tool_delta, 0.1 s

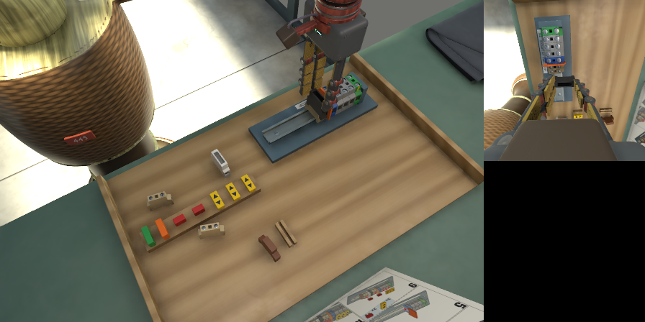R 121 505 435, 1 100 0, 48 -1 -88, 41. Camera 644, -4 87 50, 100 5 0

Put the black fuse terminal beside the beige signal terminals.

R499478527501499497490
